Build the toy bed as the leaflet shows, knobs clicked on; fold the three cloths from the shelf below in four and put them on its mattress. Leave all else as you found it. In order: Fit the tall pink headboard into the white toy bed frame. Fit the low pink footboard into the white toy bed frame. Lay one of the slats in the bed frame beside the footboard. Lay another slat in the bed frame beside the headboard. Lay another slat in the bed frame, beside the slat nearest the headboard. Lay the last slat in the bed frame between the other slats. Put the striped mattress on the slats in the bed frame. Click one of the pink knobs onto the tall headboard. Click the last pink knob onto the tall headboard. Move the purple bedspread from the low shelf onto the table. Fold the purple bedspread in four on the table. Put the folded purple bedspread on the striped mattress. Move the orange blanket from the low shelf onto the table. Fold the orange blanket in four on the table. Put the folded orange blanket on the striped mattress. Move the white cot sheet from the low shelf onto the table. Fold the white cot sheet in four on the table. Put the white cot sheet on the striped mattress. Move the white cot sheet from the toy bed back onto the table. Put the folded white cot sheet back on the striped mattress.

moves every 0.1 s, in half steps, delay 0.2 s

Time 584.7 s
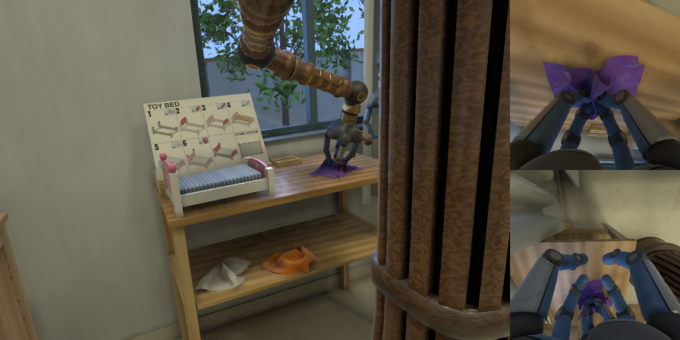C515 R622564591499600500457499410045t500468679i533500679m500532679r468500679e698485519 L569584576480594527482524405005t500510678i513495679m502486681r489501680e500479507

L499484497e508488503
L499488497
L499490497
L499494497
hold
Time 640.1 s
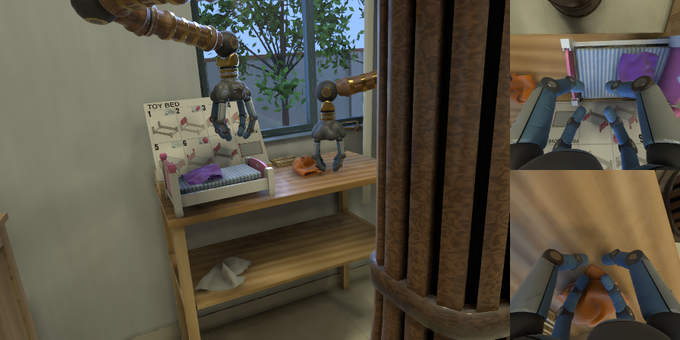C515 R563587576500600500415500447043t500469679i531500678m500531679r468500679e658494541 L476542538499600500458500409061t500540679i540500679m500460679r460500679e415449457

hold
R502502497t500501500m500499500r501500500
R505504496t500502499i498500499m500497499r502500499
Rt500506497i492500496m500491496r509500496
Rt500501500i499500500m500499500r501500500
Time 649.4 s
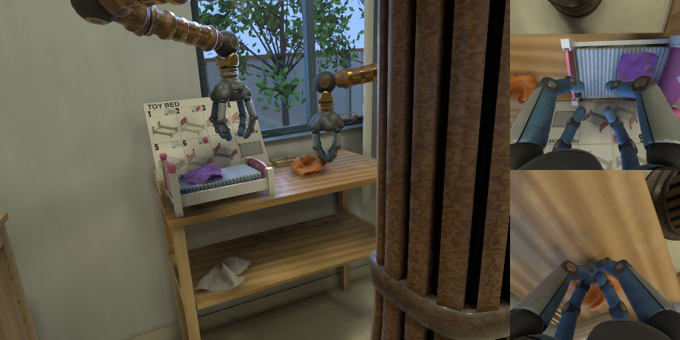C515 R562579577500600500415500447000t500494676i512499680m499512678r488500678e659491542 L477542537499600500458500409061t500540679i540500679m500460679r460500679e415449457

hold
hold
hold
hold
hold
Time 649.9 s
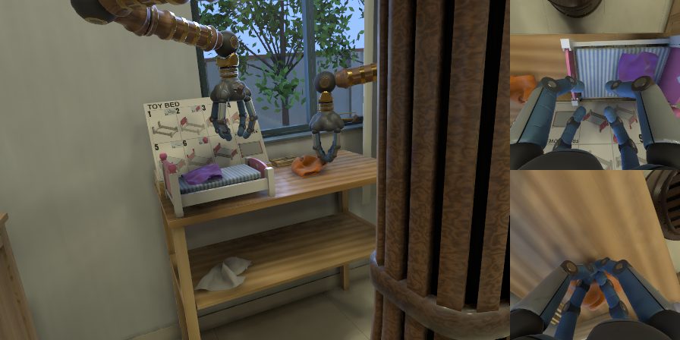C515 R562579577500600500415500447000t500494676i512499680m499512678r488500678e659491542 L477542537499600500458500409061t500540679i540500679m500460679r460500679e415449457

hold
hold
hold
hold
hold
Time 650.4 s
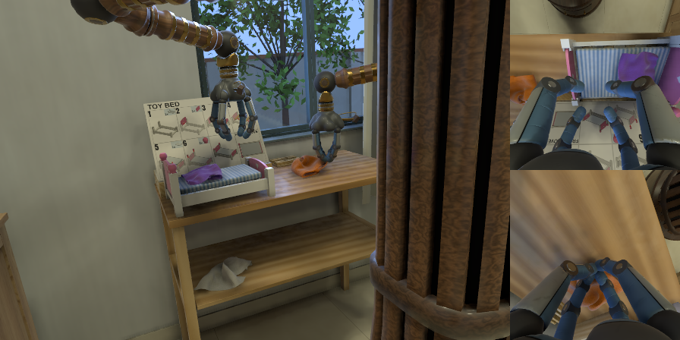C515 R562579577500600500415500447000t500494676i512499680m499512678r488500678e659491542 L477542537499600500458500409061t500540679i540500679m500460679r460500679e415449457

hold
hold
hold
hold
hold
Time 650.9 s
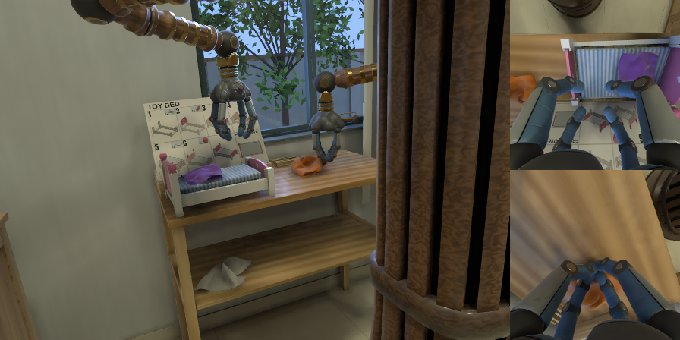C515 R562579577500600500415500447000t500494676i512499680m499512678r488500678e659491542 L477542537499600500458500409061t500540679i540500679m500460679r460500679e415449457

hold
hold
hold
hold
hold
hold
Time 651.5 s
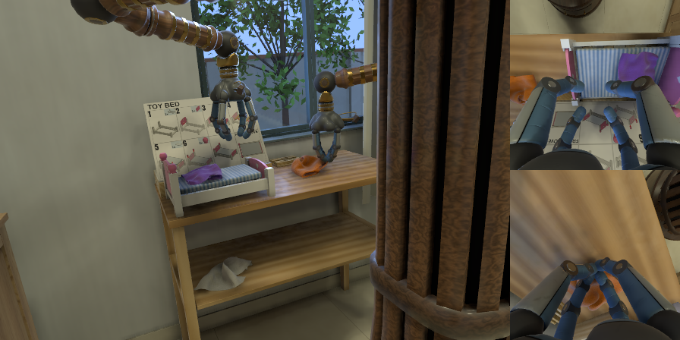C515 R562579577500600500415500447000t500494676i512499680m499512678r488501678e659491542 L477542537499600500458500409061t500540679i540500679m500460679r460500679e415449457

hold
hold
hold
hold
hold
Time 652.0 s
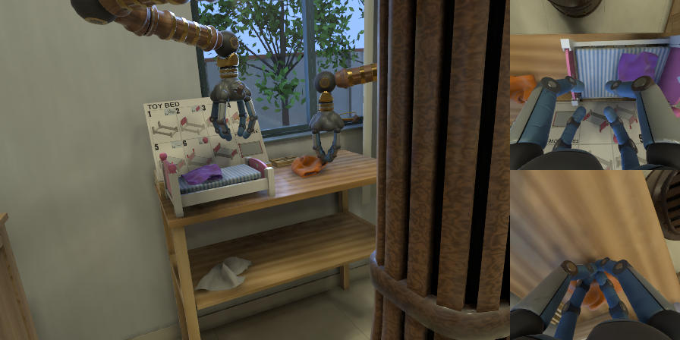C515 R562579577500600500415500447000t500494676i512499680m499512678r488501678e659491542 L477542537499600500458500409061t500540679i540500679m500460679r460500679e415449457

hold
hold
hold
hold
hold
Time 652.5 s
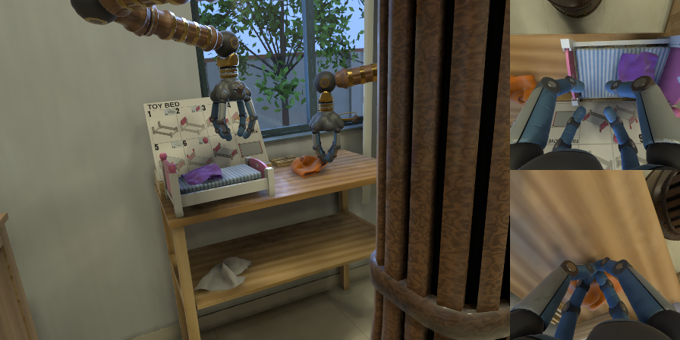C515 R562579577500600500415500447000t500494676i512499680m499512678r488501678e659491542 L477542537499600500458500409061t500540679i540500679m500460679r460500679e415449457

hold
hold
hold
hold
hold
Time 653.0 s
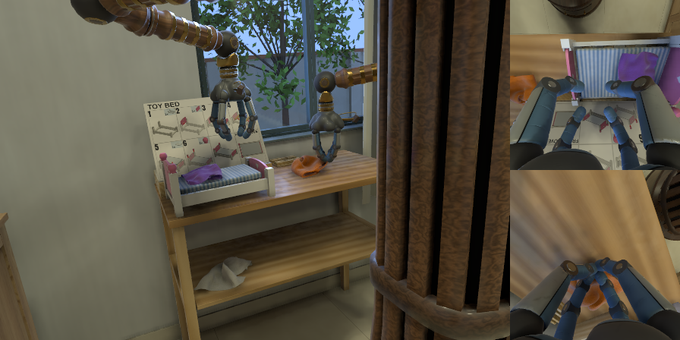C515 R562579577500600500415500447000t500494676i512499680m499512678r488501678e659491542 L477542537499600500458500409061t500540679i540500679m500460679r460500679e415449457

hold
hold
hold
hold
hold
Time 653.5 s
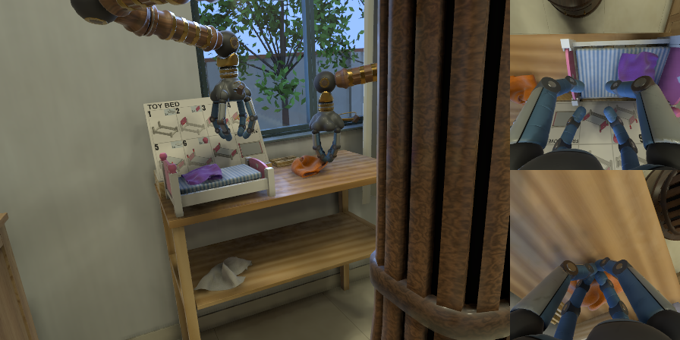C515 R562579577500600500415500447000t500494676i512499680m499512678r488501678e659491542 L477542537499600500458500409061t500540679i540500679m500460679r460500679e415449457

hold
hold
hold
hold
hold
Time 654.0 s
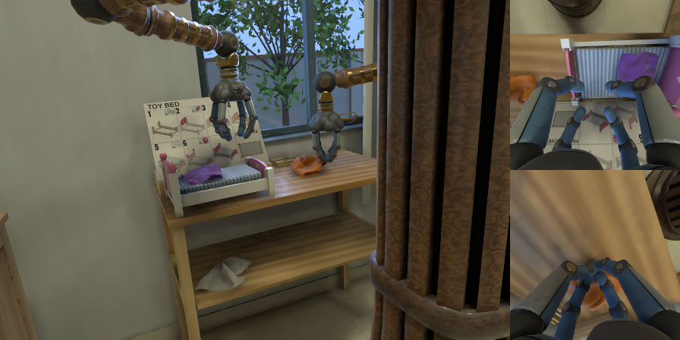C515 R562579577500600500415500447000t500494676i512499680m499512678r488501678e659491542 L477542537499600500458500409061t500540679i540500679m500460679r460500679e415449457

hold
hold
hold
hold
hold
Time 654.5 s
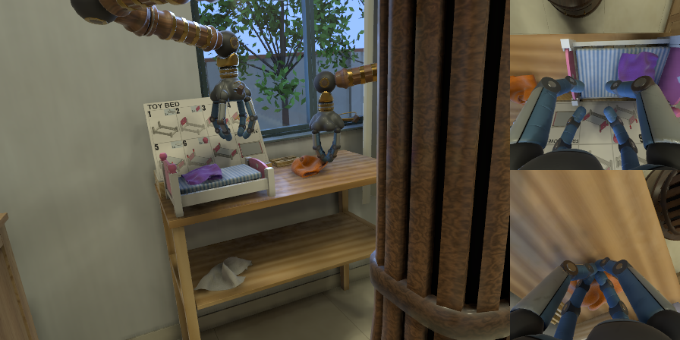C515 R562579577500600500415500447000t500494676i512499680m499512678r488501678e659491542 L477542537499600500458500409061t500540679i540500679m500460679r460500679e415449457

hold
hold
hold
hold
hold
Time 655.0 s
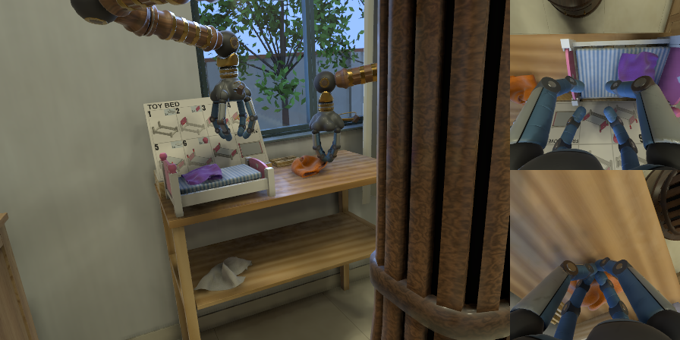C515 R562579577500600500415500447000t500494676i512499680m499512678r488501678e659491542 L477542537499600500458500409061t500540679i540500679m500460679r460500679e415449457

R499490497
R498480499
R498470499
R497464498e495480508
R495456497e495472511
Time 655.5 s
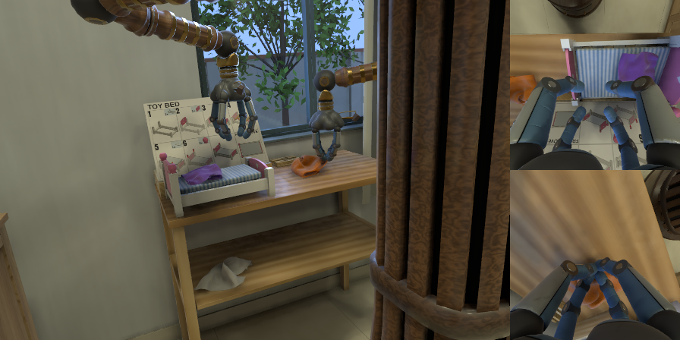C515 R561578577500600500415500447000t500494676i512499680m499512678r488501678e659491542 L477542537499600500458500409061t500540679i540500679m500460679r460500679e415449457

R495448497
R495444497
R494444498
R494444498
R493444496
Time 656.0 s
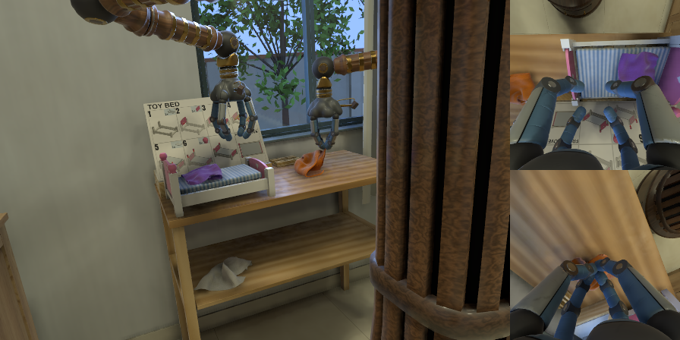C515 R560566576500600500415500447000t500494676i512500680m499512678r488501678e659484544 L477542537499600500458500409061t500540679i540500679m500460679r460500679e415449457

R495444497
R493444496e491468511
R493446496
R493444496
R493444496
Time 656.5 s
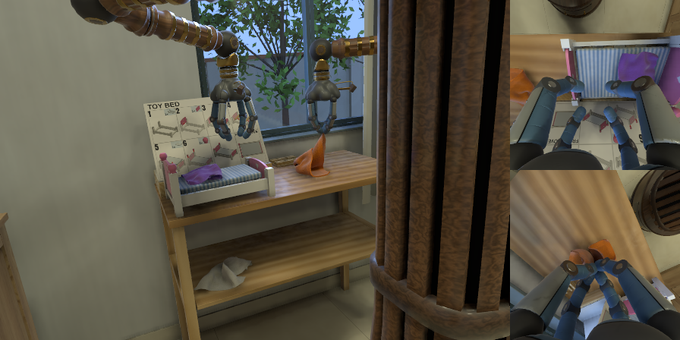C515 R558550576500600500415500447000t500494676i512500680m499512678r488501678e658476546 L477542537499600500458500409061t500540679i540500679m500460679r460500679e415449457

R493444496
R493444496e487470509
R494444494e487468509
R495444497e488472507
R493446496e488472507
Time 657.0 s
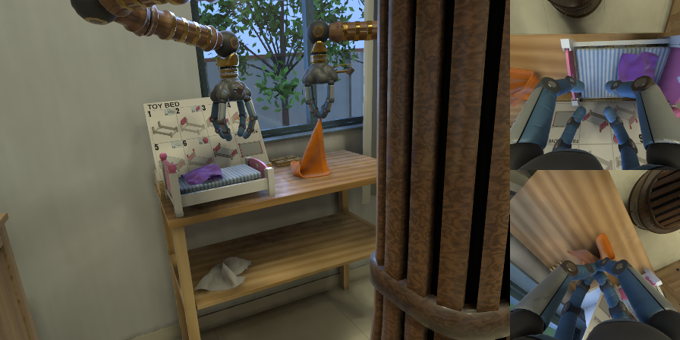C515 R556534575500600500415500447000t500494676i512499680m499512678r488501678e657469548 L477542537499600500458500409061t500540679i540500679m500460679r460500679e415448457

R495446497
R493444496
R493442496
R494444494
R494446494
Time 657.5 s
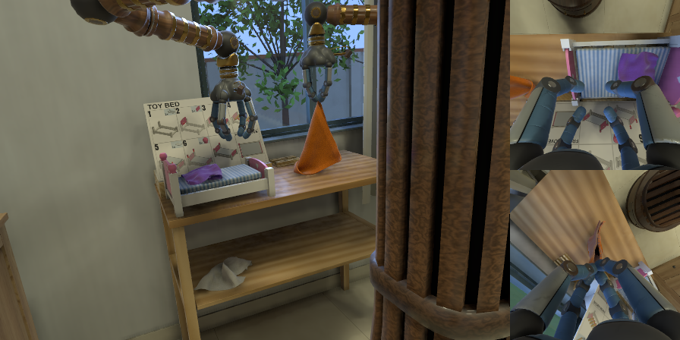C515 R554519575500600500415500447000t500494676i512499680m499512678r488501678e655460550 L477542538499600500458500409061t500540679i540500679m500460679r460500679e415449457

R495444497e484468506
R493444496e485462505 Le502504504
R493446496e487446501
R496454495e491440499
R498460496e491456499
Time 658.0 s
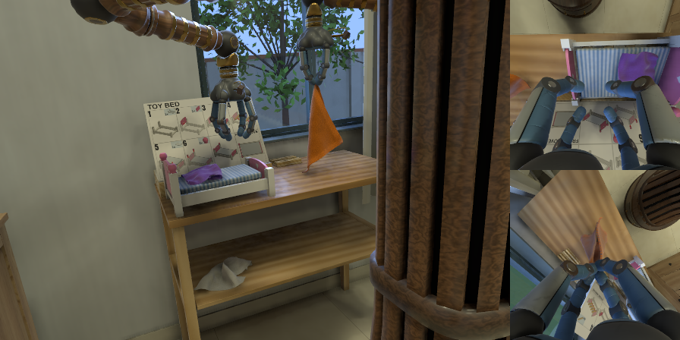C515 R553506574500600500415500447000t500494676i512499680m499512678r488501678e653451550 L476542537499600500458500409061t500540679i540500679m500460679r460500679e415449457

R498468496
R498478496
hold
hold
R501498498
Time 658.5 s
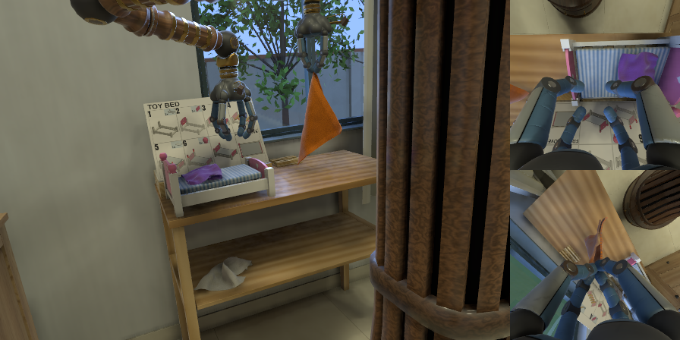C515 R551495574500600500415500447000t500494676i512499680m499512678r488501678e652441550 L476542537499600500458500409061t500540679i540500679m500460679r460500679e415449457

hold
hold
hold
hold
hold
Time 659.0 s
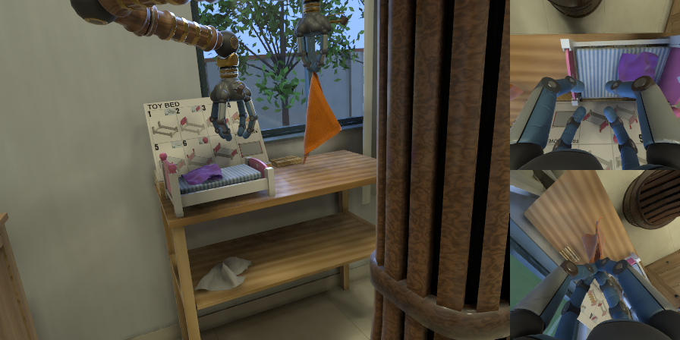C515 R551494574500600500415500447000t500494676i512499680m499512678r488501678e652441550 L477542537499600500458500409061t500540679i540500679m500460679r460500679e415449457

hold
hold
hold
hold
hold
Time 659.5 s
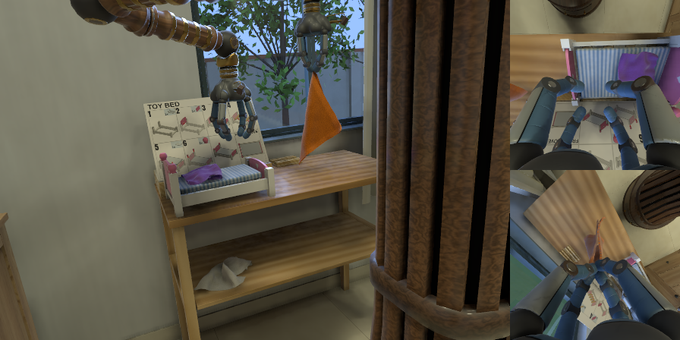C515 R551494574500600500415500447000t500494676i512500680m499512678r488501678e652441550 L476542537499600500458500409061t500540679i540500679m500460679r460500679e415449457

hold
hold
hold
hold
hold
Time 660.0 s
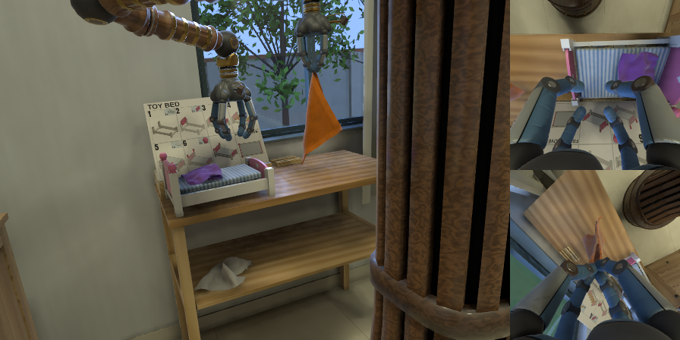C515 R551494574500600500415500447000t500494676i512500680m499512678r488501678e652441550 L476542537499600500458500409061t500540679i540500679m500460679r460500679e415449457

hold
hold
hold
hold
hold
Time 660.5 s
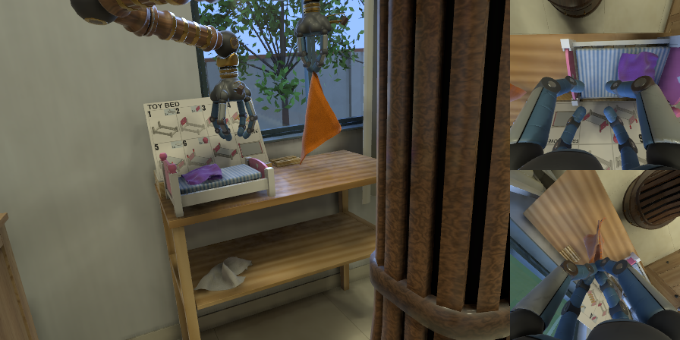C515 R551494574500600500415500447000t500494676i512500680m499512678r488501678e652441550 L476542537499600500458500409061t500540679i540500679m500460679r460500679e415449457

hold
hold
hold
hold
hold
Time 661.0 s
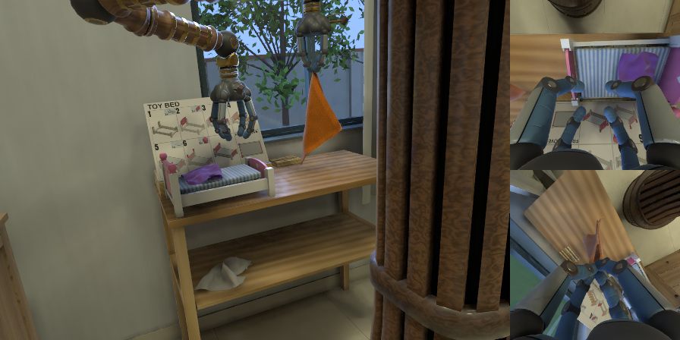C515 R551494574500600500415500447000t500494676i512500680m499512678r488501678e652441550 L476542537499600500458500409061t500540679i540500679m500460679r460500679e415449457

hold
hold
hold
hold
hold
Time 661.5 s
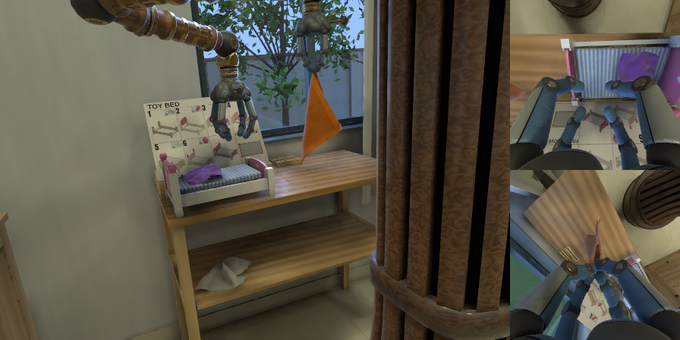C515 R551494574500600500415500447000t500494676i512500680m499512678r488501678e652441550 L476542537499600500458500409061t500540679i540500679m500460679r460500679e415449457

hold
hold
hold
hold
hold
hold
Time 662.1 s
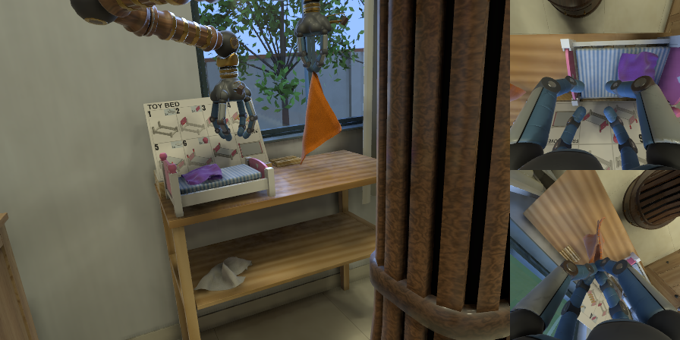C515 R551494574500600500415500447000t500494676i512500680m499512678r488501678e652441550 L476542537499600500458500409061t500540679i540500679m500460679r460500679e415449457

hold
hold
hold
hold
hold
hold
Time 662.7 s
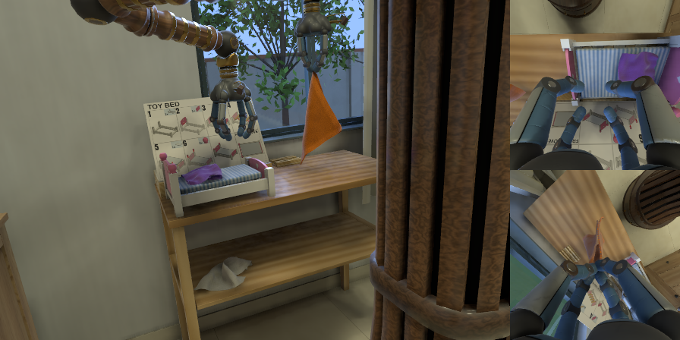C515 R551494574500600500415500447000t500494676i512500680m499512678r488501678e652441550 L476542537499600500458500409061t500540679i540500679m500460679r460500679e415449457

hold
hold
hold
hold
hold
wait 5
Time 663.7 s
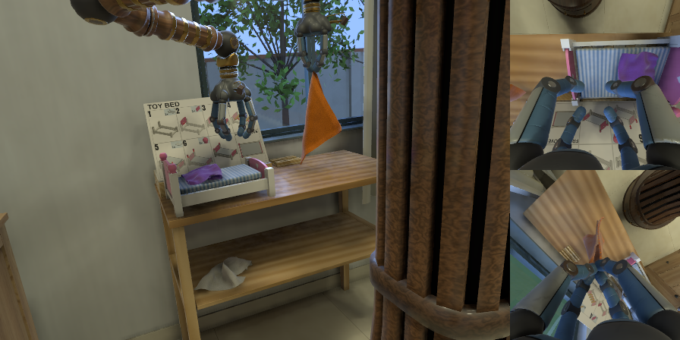C515 R551494574500600500415500447000t500495676i512500680m499512678r488501678e652441550 L476542537499600500458500409061t500540679i540500679m500460679r460500679e415449457

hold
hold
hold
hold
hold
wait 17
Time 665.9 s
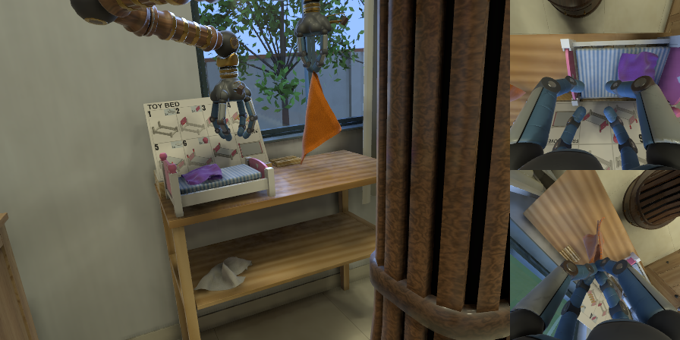C515 R551494574500600500415500447000t500495676i512500680m499512678r488501678e652441550 L476542537499600500458500409061t500540679i540500679m500460679r460500679e415449457

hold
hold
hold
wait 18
R499498497500504500500
R497498498500508500500
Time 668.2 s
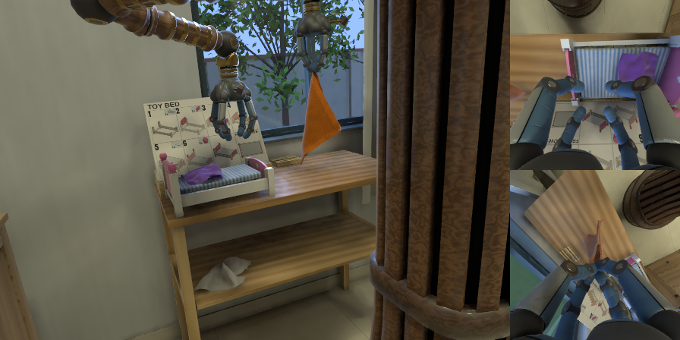C515 R551494574500600500415500447000t500495676i512500680m499512678r488501678e652441550 L476542537499600500458500409061t500540679i540500679m500460679r460500679e415449457

R494498498500510500500
R492498497500514500500
R492498497500520500500
R489498498500522500500
R488500500502522501500
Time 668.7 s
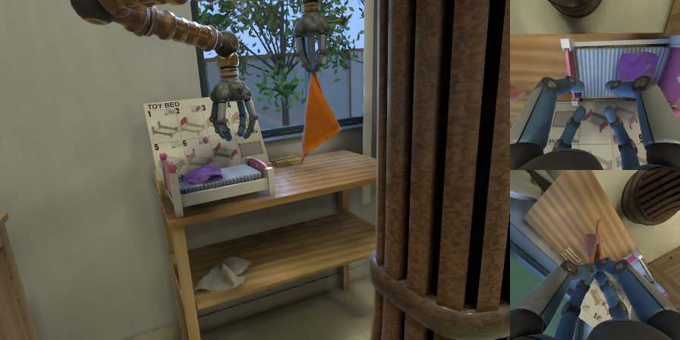C515 R550494574500600500411500454000t500495676i512500680m499512678r488501678e650441550 L476542537499600500458500409061t500540679i540500679m500460679r460500679e415449457

R488500500502524501500e483496504
R488498497500524500500e485490502
R488496497500522500500
R489496498500522500500
R489498498500524500500
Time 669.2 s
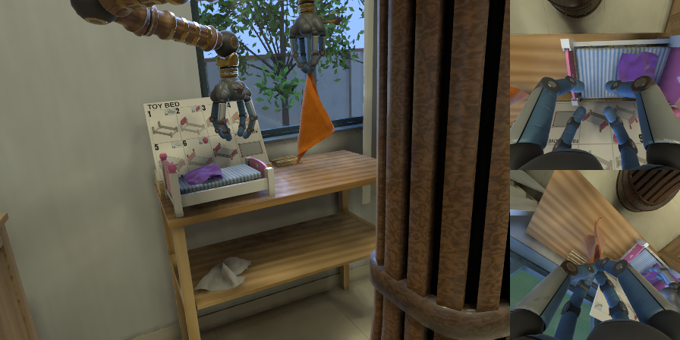C515 R547495574500600500403500475000t500495676i512499680m499512678r488501678e647439551 L476542537499600500458500409061t500540679i540500679m500460679r460500679e415449457

R489500498500524500500
R489498498502522501500
R488498497502522501500
R488498497500524500500
R488498500500524500500
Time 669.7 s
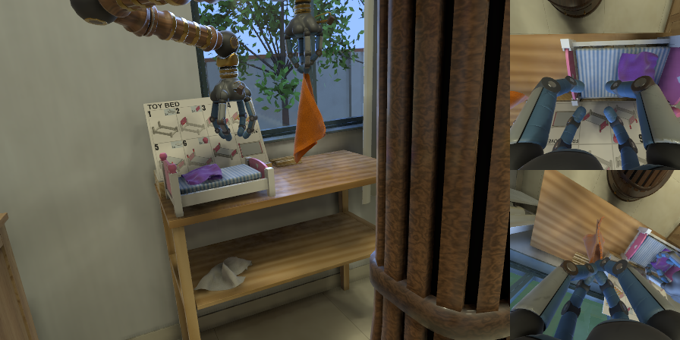C515 R543494574500600500400500497000t500495676i512499680m499512678r488501678e644438551 L476542537499600500458500409061t500540679i540500679m500460679r460500679e415449457

R488498500500524500500e485494502
R489498498500522500500
R489498498500522500500
R489498498500524500500
R489498498502524501500
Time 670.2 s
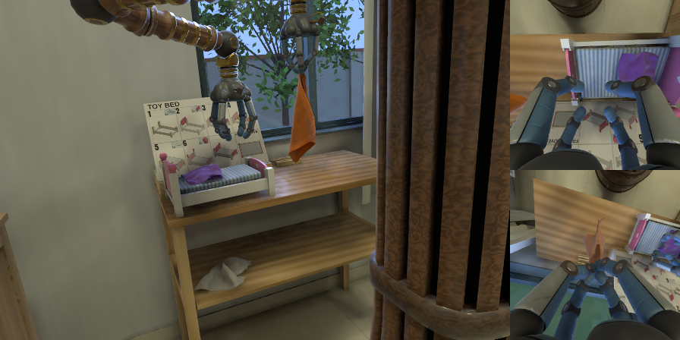C515 R540494574501600500402501520000t500495676i512499680m499512678r488501678e641437552 L476542537499600500458500409061t500540679i540500679m500460679r460500679e415449457

R489498498502522501500
R489498498499522502500
R488498500499524502500e482498503
R487498499500524500500e480492501
R488498497500522500500
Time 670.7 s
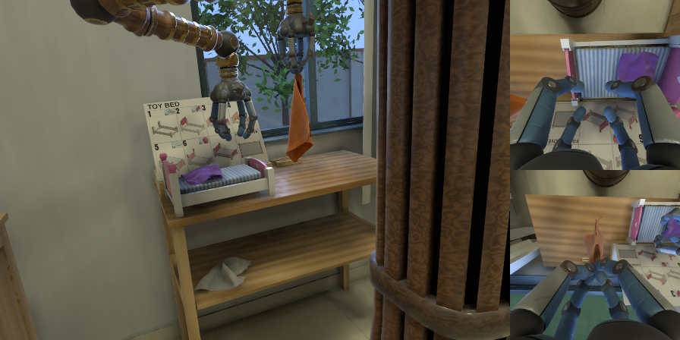C515 R536494574500600500409500541000t500495676i512499680m499512678r488501678e638437552 L476542537499600500458500409061t500540679i540500679m500460679r460500679e415449457

R490498496502522501500
R491498499502524501500
R489498498500524500500
R489498498500524500500
R487498499500522500500
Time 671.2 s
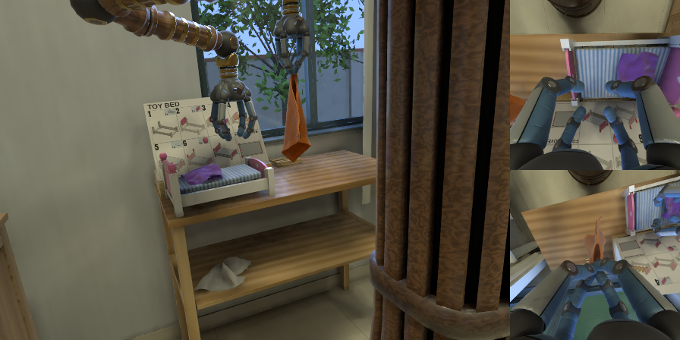C515 R533494575500600500421500561000t500495676i512499680m499512678r488501678e634435552 L476542537499600500458500409061t500540679i540500679m500460679r460500679e415449457

R488498497500522500500e483498501
R489498498500524500500e481492500
R491498499502524501500
R489498498502522501500
R489498498500522500500
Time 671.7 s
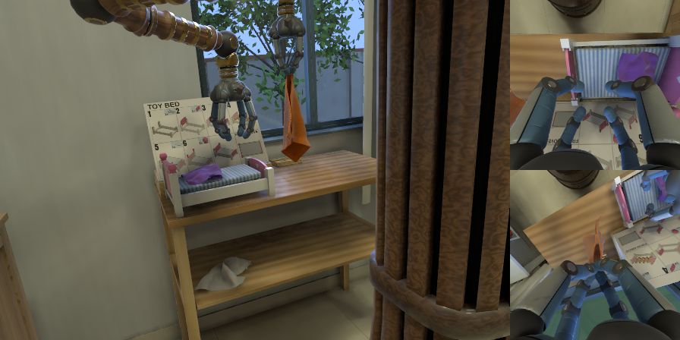C515 R529494575500600500436501577000t500495676i512499680m499512678r488501678e631434553 L476542537499600500458500409061t500540679i540500679m500460679r460500679e415449457

R488498500500524500500
R489498498500524500500
R489498498500522500500
R491498499502522501500
R491500499502524501500e486498500
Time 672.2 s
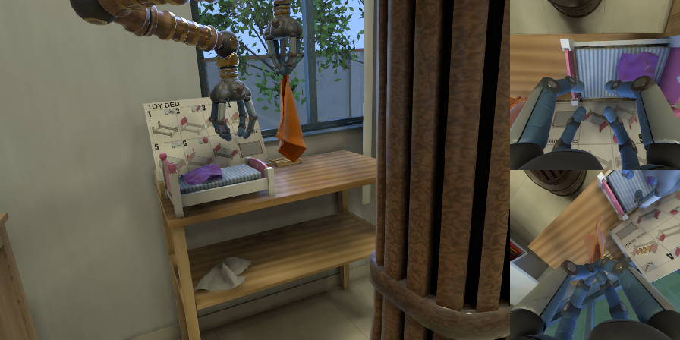C515 R525494575500600500455500589000t500495676i512499680m500512678r488501678e627433553 L476542537499600500458500409061t500540679i540500679m500460679r460500679e415449457

R497502501500524500500e488498500
R504504505499522502500
R514510511499514502500
R527514517500508500500
R538520522
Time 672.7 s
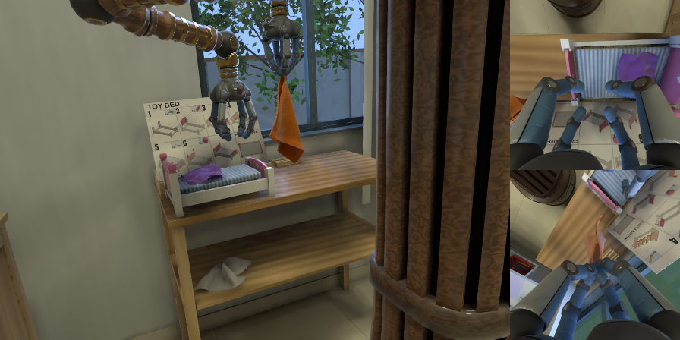C515 R523495575501600500474500597000t500495676i512499680m500512678r488501678e625433553 L476542537499600500458500409061t500540679i540500679m500460679r460500679e415449457

R548524526e532518502
R554528527e538518500
R555530526e536518499
R552532526e534522498
R550534525e534526498
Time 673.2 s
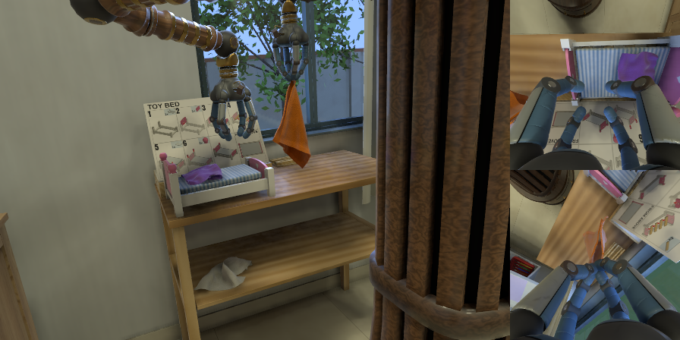C515 R532500582500600500480500598000t500495676i512499680m500512678r488501678e634436553 L476542537500600500458500409061t500540679i540500679m500460679r460500679e415448457

R548538521e533522497
R548540519
R548542519
R546542517
R547544516
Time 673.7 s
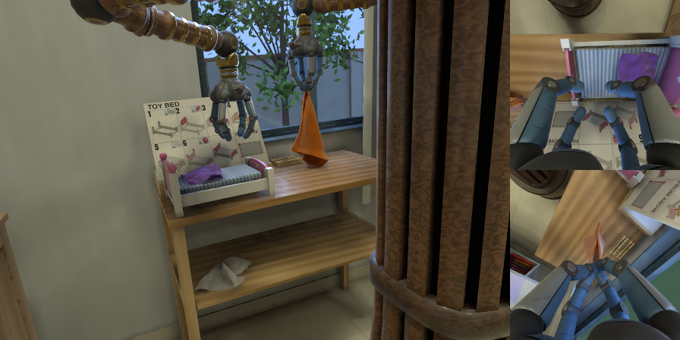C515 R548512589500600499479501598000t500495676i512499680m500512678r488501678e645442552 L476542537499600500458500409061t500540679i540500679m500460679r460500679e415449457

R546544517
R546544517e525526495
R546544517e526522493
R546542517e523526493
R544542516e523526493
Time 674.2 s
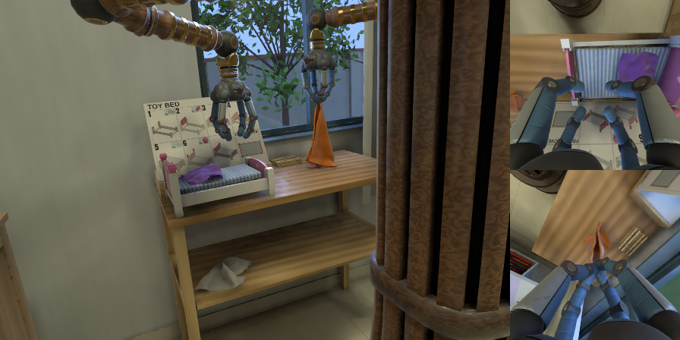C515 R560525595500600499479501598000t500495676i512499680m500512678r488501678e655449550 L477542537499600500458500409061t500540679i540500679m500460679r460500679e415449457

R541538514e515522495
R533530512e509520496
R523520508e507518497
R515514502e500510500
R509508501
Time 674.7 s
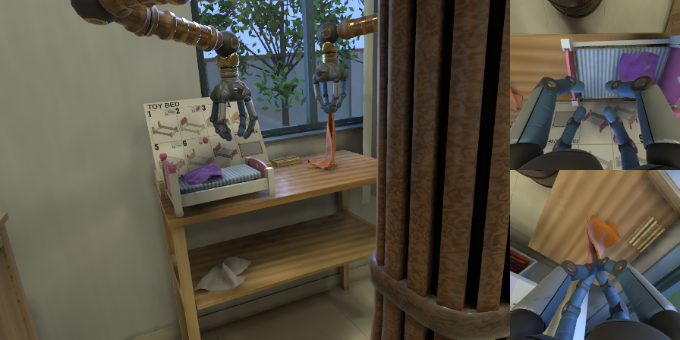C515 R572536600500600499479501598000t500495676i512499680m500512678r488501678e662455547 L477542537499600500458500409061t500540679i540500679m500460679r460500679e415448457

hold
hold
hold
hold
hold
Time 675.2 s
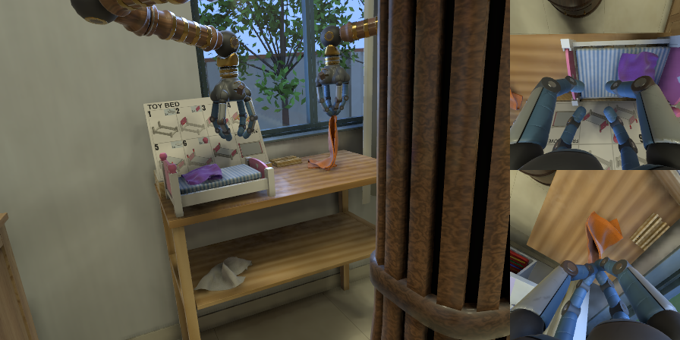C515 R574538600500600500479500598000t500495676i512499680m500512678r488501678e663456547 L477542537499600500458500409061t500540679i540500679m500460679r460500679e415448457

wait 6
R504502500
R511506505
R518510509
R523514512
R528518516
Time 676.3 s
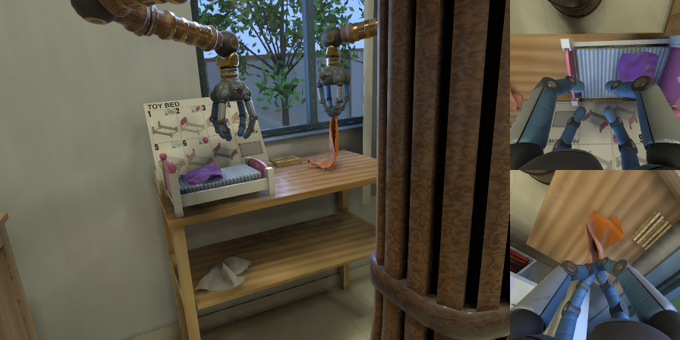C515 R575539601500600500479500598000t500495676i512499680m500512678r488501678e664456547 L477542537499600500458500409061t500540679i540500679m500460679r460500679e415448457

R530522519
R532524520
R534524522e504510498
R534522522
R535522520
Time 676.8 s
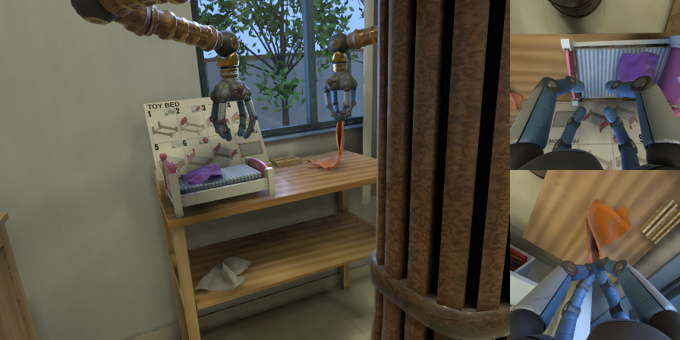C515 R583545606500600499479501598000t500495676i512499680m500512678r488501678e666460545 L477542537499600500458500409061t500540679i540500679m500460679r460500679e415448457

R533524519
R532526520
R530528519
R530528519
R530530517e496516500
